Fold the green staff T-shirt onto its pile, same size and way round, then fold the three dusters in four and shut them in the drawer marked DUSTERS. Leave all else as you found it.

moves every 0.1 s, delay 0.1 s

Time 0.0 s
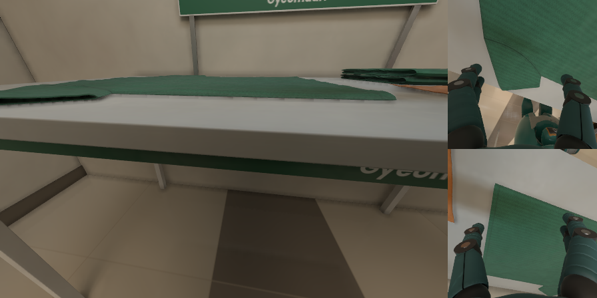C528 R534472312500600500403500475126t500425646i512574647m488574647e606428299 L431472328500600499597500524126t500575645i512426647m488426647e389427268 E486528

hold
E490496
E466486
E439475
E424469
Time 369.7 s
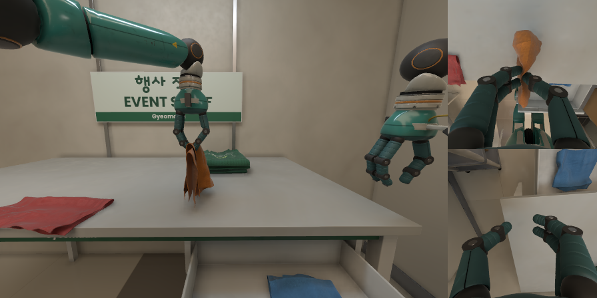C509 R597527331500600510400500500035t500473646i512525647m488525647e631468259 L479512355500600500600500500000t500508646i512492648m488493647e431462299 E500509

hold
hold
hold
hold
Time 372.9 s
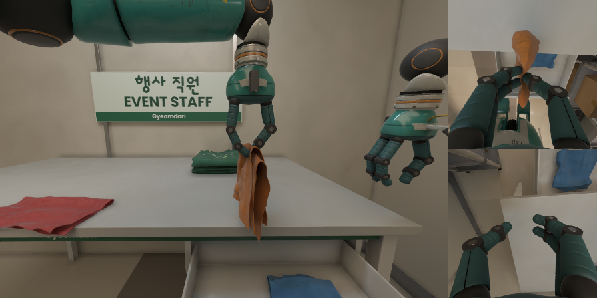C509 R597527331500600510400500500035t500473646i512525647m488525647e631468259 L516510322501600500600499500000t500508646i512492648m488493647e445461300 E500509

L526502480
L526502480500501499500
L526503480
L526503480500500499500
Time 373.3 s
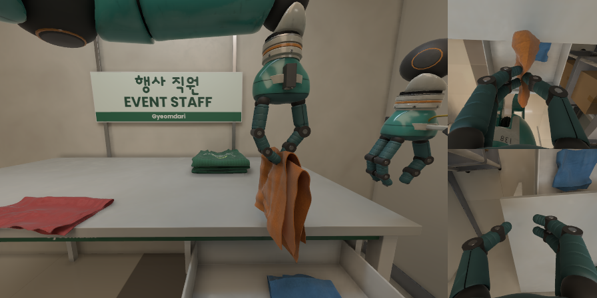C509 R597527331500600510400500500035t500473646i512525647m488525647e631468259 L529511312502600500600498499000t500508646i512492648m488493647e454462299 E500509

L525503480
L524503480
L524503480500500499500
L524503479
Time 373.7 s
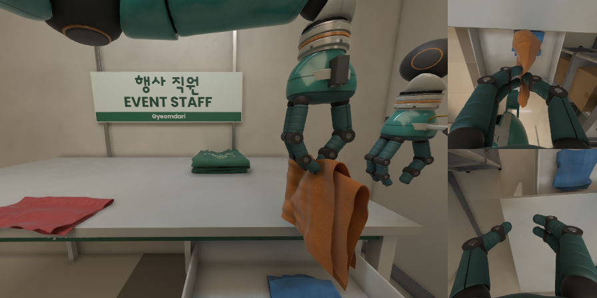C509 R597527331500600510400500500035t500473646i512525647m488525647e631468259 L538512304503600500600497499000t500508646i512492648m488493647e463462298 E500509

L524505480500500499500
L524507480500500498500
L523510480
L522511480500500498500
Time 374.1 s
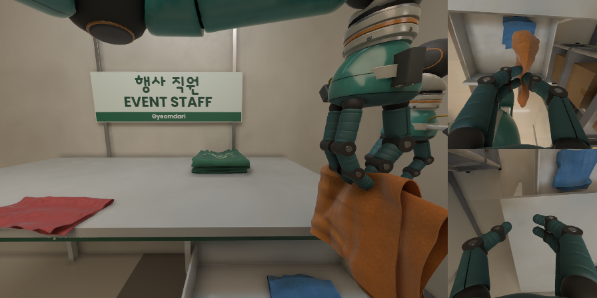C509 R597527331500600510400500500035t500473646i512525647m488525647e631468259 L549515295505600500600495499000t500508646i512492648m488493647e472463295 E500509

L521512481
L520513483
L518513485500500498500
L515512486
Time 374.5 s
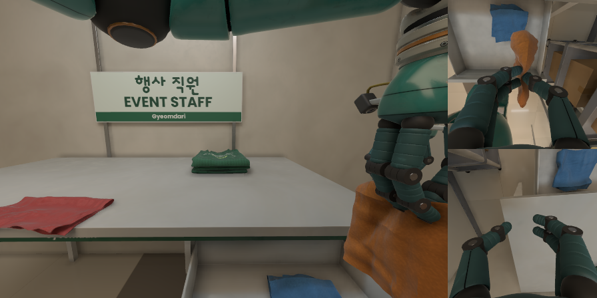C509 R597527331500600510400500500035t500473646i512525647m488525647e631468259 L557521288507600500600493499000t500508646i512492648m488493647e479466292 E500509

L513511487
L512510489
L511508491500500499500
L509507492
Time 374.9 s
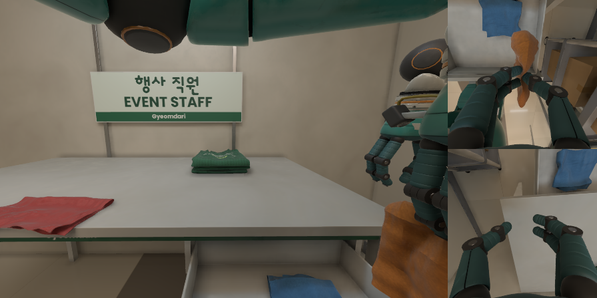C509 R597527331500600510400500500035t500473646i512525647m488525647e631468259 L563525283508600500600492499000t500508646i512492648m488493647e484468289 E500509

L506506494
L505504495
L503502497
hold
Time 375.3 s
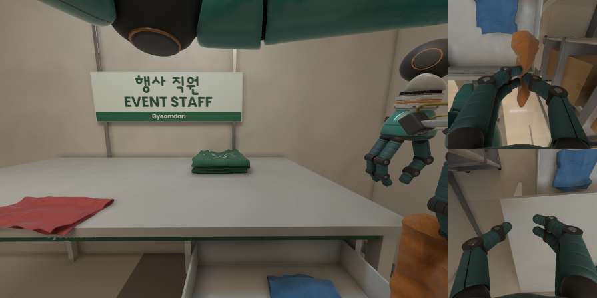C509 R597527331500600510400500500035t500473646i512525647m488525647e631468259 L565527281508600500600492499000t500508646i512492648m488493647e486469288 E500509

hold
hold
hold
hold
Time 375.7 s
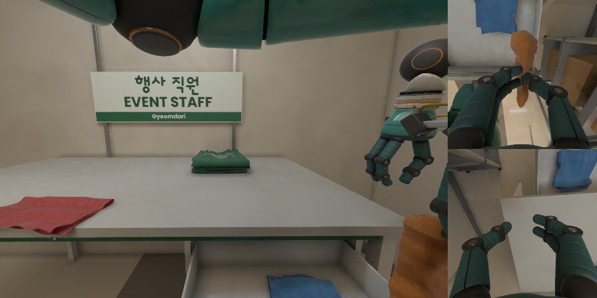C509 R597527331500600510400500500035t500473646i512525647m488525647e631468259 L565527281508600500600492499000t500508646i512492648m488493647e486469288 E500509

hold
hold
hold
hold
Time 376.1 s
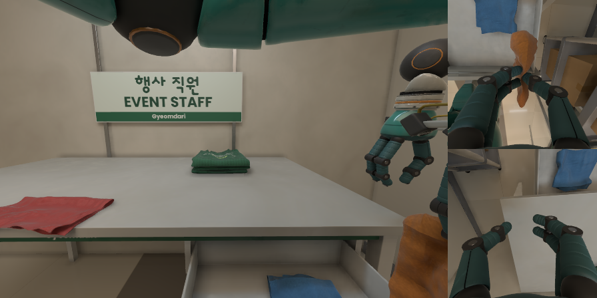C509 R597527331500600510400500500035t500473646i512525647m488525647e631468259 L565527281508600500600492499000t500508646i512492648m488493647e486469288 E500509

hold
hold
hold
hold
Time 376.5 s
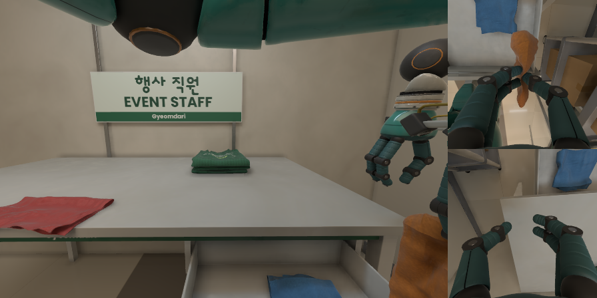C509 R597527331500600510400500500035t500473646i512525647m488525647e631468259 L565527281508600500600492499000t500508646i512492648m488493647e486469288 E500509

hold
hold
hold
hold
hold
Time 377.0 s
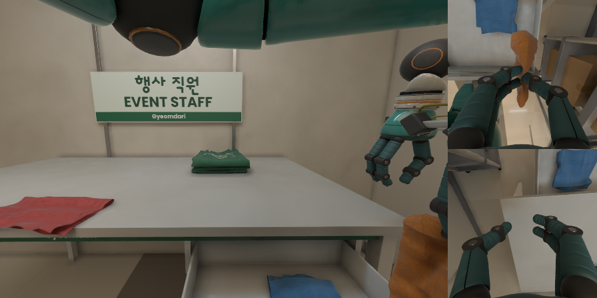C509 R597527331500600510400500500035t500473646i512525647m488525647e631468259 L565527281508600500600492499000t500508646i512492648m488493647e486469288 E500509

L500502500
L501504500500500499500
L501507499
L501508499
L501509499500500499500
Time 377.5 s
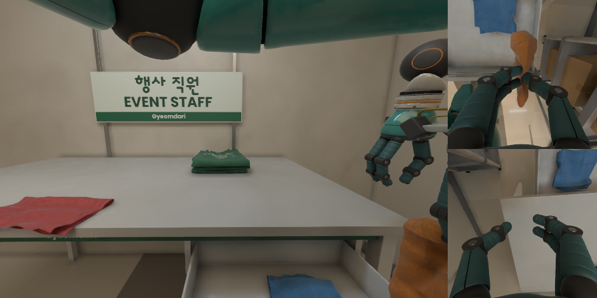C509 R597527331500600510400500500035t500473646i512525647m488525647e631468259 L565529280509600500600491499000t500508646i512492648m488493647e486471288 E500509

L501511500
L501513500500500499500
L501515499500500499500
L501516499500500498500
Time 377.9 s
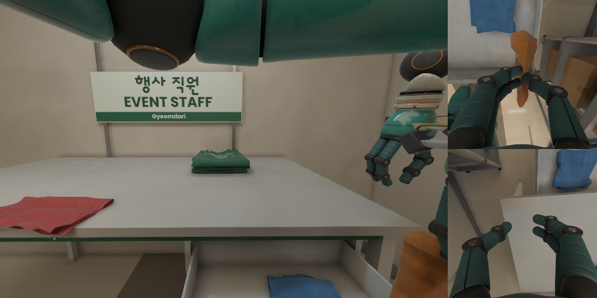C509 R597527331500600510400500500035t500473646i512525647m488525647e631468259 L566534280510599500599490499000t500508646i512492648m488493647e485474288 E500509

L501518499
L500519500500499498500
L500520500
L499521500500500497500
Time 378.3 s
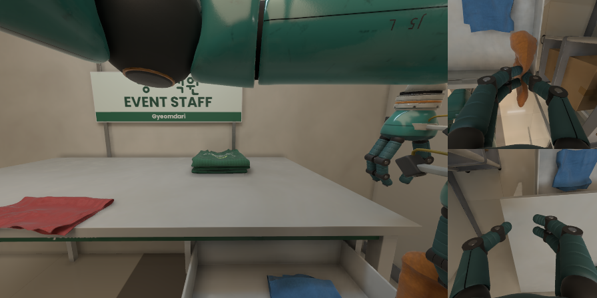C509 R597527331500600510400500500035t500473646i512525647m488525647e631468259 L566542280513599500599487500000t500508646i512492648m488493647e484479288 E500509

L499522500500500496500
L498522500500500495500
L497521500500500495500
L493519500500500495500
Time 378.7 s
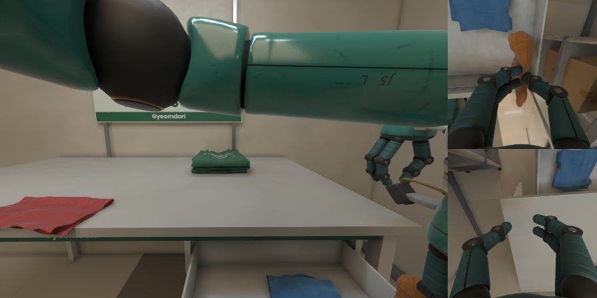C509 R597527331500600510400500500035t500473646i512525647m488525647e631468259 L565552280519598500598481500000t500508646i512492648m488493647e481485289 E500509

L490517501500500495500
L486516501500500495500
L483514500500500495500
L482513500500500495500i500522488
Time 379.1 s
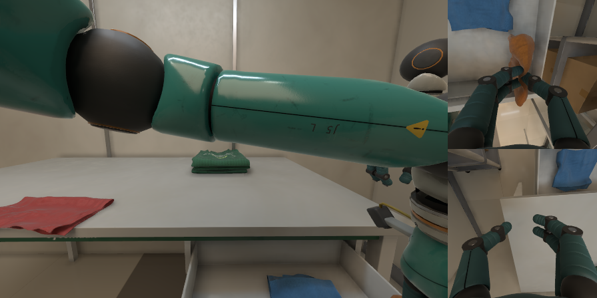C509 R597527331500599510400500500035t500473646i512525647m488525647e631468259 L561559280526597500597474500000t500507646i512493647m488493646e472490292 E500509

L482512500500500496500
L481511500500500497500
L481511500500500497500
L482512501500500497500
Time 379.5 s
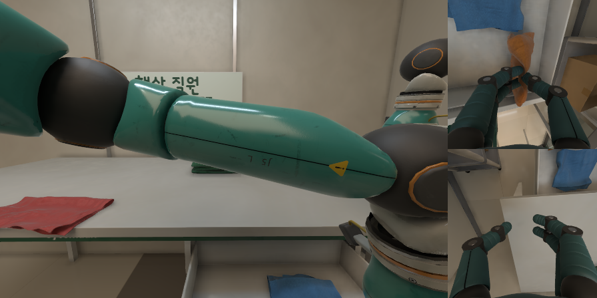C509 R597527331500599510400500500035t500473646i512525647m488525647e631468259 L553564280532595500595468500000t500507646i512493647m488493646e461494294 E500509

L483513500500500497500
L483513500500500498500
L484514500500500498500
L484515501
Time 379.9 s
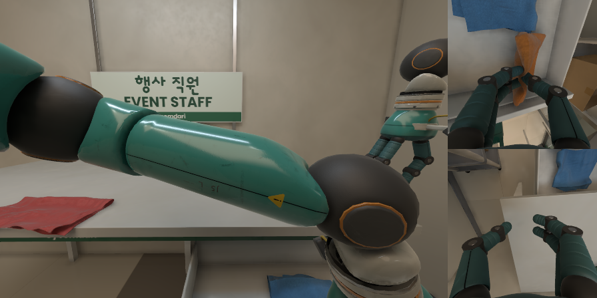C509 R597527331500599510400500500035t500473646i512525647m488525647e631468259 L545571280536593500593464500000t500507646i512493647m488493646e453498295 E500509

L485515500500500498500
L485515500
L486516500
L487515501
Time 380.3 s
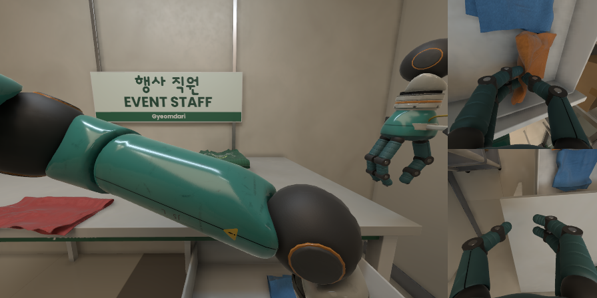C509 R597527331500600510400500500035t500473646i512525647m488525647e631468259 L539576280538593500593462500000t500507646i512493647m488493646e446502294 E500509

L488515501
L489513500
L490511500
L490509500
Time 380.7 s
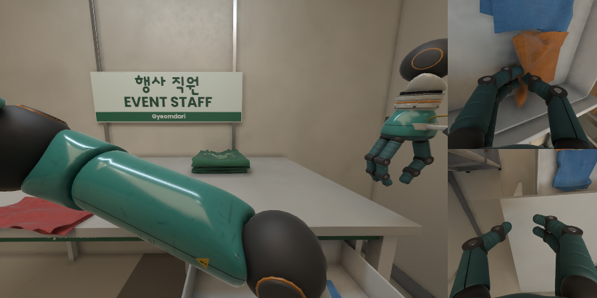C509 R597527331500600510400500500035t500473646i512525647m488525647e631468259 L534582280538593500593462500000t500507646i512493647m488493646e442505293 E500509

L491508500
L492507500
L493506500
L495504500
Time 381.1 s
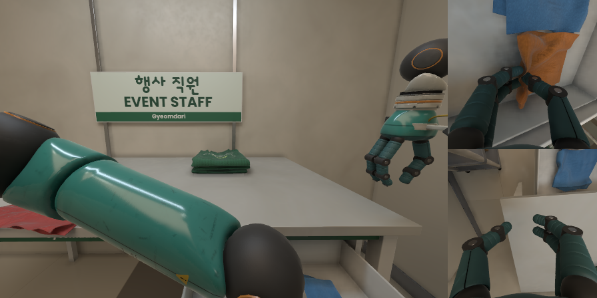C509 R597527331500599510400500500035t500473646i512525647m488525647e631468259 L530586280538593500593462500000t500507646i512493647m488493646e439507292 E500509

L496503500
hold
hold
hold
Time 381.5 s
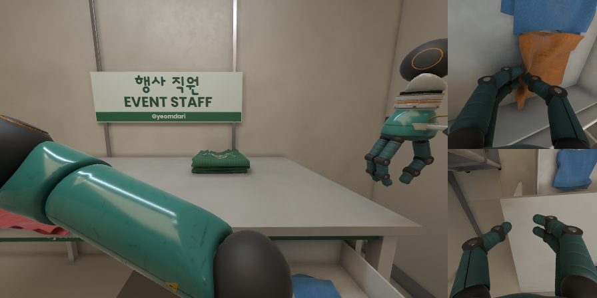C509 R597527331500600510400500500035t500473646i512525647m488525647e631468259 L529587280537593500593463500000t500507646i512493647m488493646e438507292 E500509

hold
L499501500
L498503501
L497504501
L497503501
L498502500
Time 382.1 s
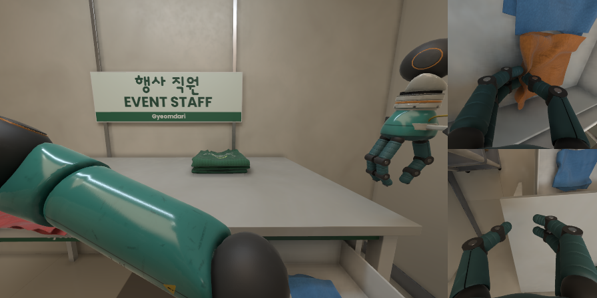C509 R597527331500600510400500500035t500473646i512525647m488525647e631468259 L528588280537593500593463500000t500507646i512493647m488493646e437508291 E500509

L499501500
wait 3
Lt500476486i500520490m500518491
Lt500486492i500511494m500510495
L499499500500500501500t500502498i500498498m500498499
L498498500t500504500i500497499m500497500
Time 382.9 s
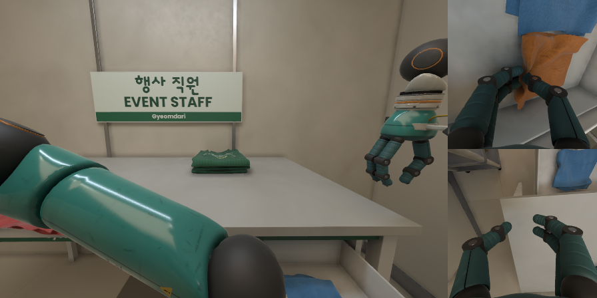C509 R597527331500600510400500500035t500473646i512525647m488525647e631468259 L527588280537593500593463500000t500507646i512493647m488493647e437507291 E500509

L498498500500500501500t500511500i500490500m500490500
L498498500500500502500t500508501i500493501m500493501
L498498500500500503500t500510500i500490500m500491500
L499498500t500504500i500496500m500496500
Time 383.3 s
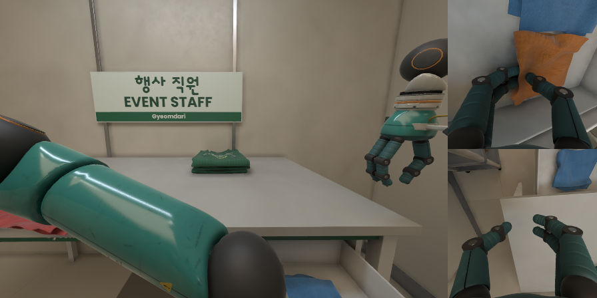C509 R597527331500600510400500500035t500473646i512525647m488525647e631468259 L526587280535594500594465500014t500516645i512485647m488485647e437506292 E500509

L498498500500500502500t500507500i500493500m500493500
L498498500500500503500t500504500i500496500m500496500
L498498500t500505500i500495500m500495500
L499499500500500501500
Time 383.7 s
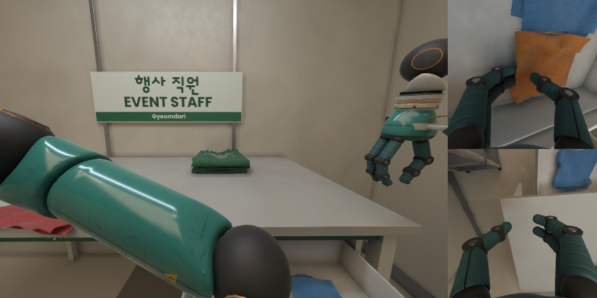C509 R597527331500600510400500500035t500473646i512525647m488525647e631468259 L525586280532595500595468500027t500523645i512479646m488479647e438505293 E500509

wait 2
Li500499500
hold
L500499500
L499495500500500501500
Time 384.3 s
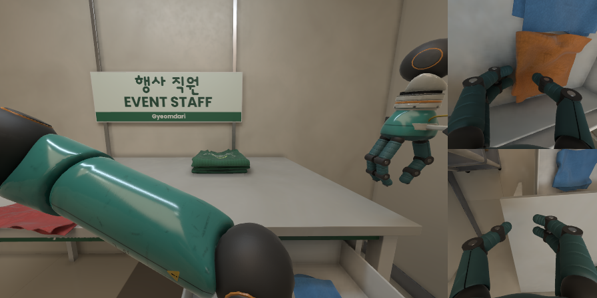C509 R597527331500600510400500500035t500473646i512525647m488525647e631468259 L525586280531595500595469499032t500525645i512476647m488476647e438505293 E500509

L498491500500500503500t500501500i500499500m500499500
L497488501500500503500
L496485500500500504500m500499500
L494482501500500504500m500499500e503483507
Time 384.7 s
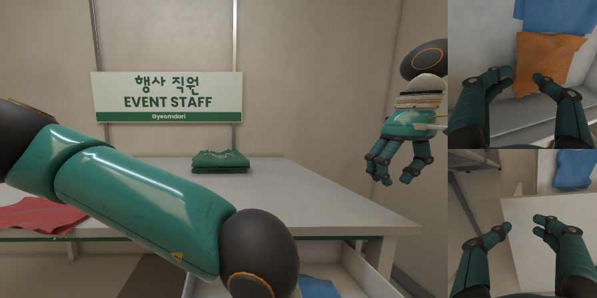C509 R597527331500600510400500500035t500473646i512525647m488525647e631468259 L524581281527596500596473499034t500526645i512475647m488476647e439501294 E500509

Re500496500 L493479501500500504500t500501500i500499500m500499500
L491476501500500504500m500499500
L489472501500500504500t500501500i500498500m500498500
L487469501499500504500t500501500i500499500m500499500
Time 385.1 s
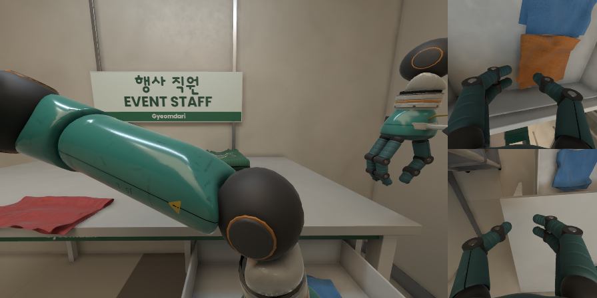C509 R597526332500599510400500500035t500473646i512525647m488525647e631467259 L520570281521598500598479499035t500527645i512474647m488474647e438492297 E500509

L484468502499500505500t500501500i500499500m500499500
L481468503500500505500t500501500m500499500
L478470504500500505500
L473472506500501504500
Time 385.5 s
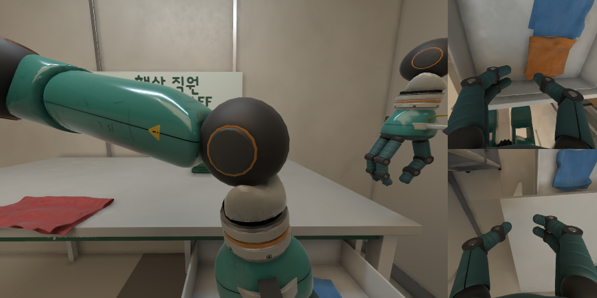C509 R597526331500600510400500500035t500473646i512525647m488525647e631467259 L512557282515599500599485500037t500528646i512474647m488473647e433482299 E500509

L469474509500501503500t500501500i500499500e473474498
L466475512500500503500e468474495
L463477513500500503500e465476492
L461479515500501503500
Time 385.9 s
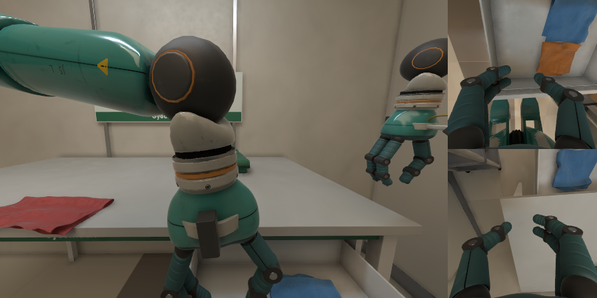C509 R597526331500599510400500500035t500473646i512525647m488525647e631467259 L497546287510599501599490499039t500528646i512473647m488473647e419471297 E500509

L460481516499501503500m500499500
L459483518
L459486518500500503500
L459489517
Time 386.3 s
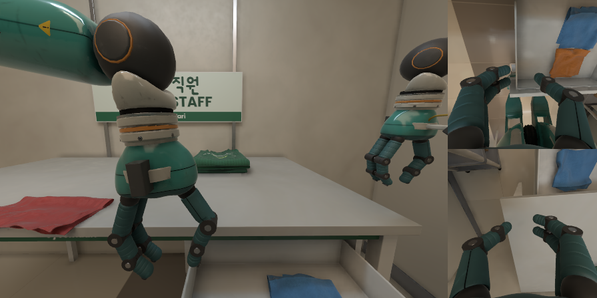C509 R597526331500599510400500500035t500473646i512525647m488525647e631467259 L479538294507600500600493498039t500529646i512473647m488472647e402464290 E500509

L460492517500501502500
L460494517500501502500e471489478
L460494517e475489478
L459495517500501502500
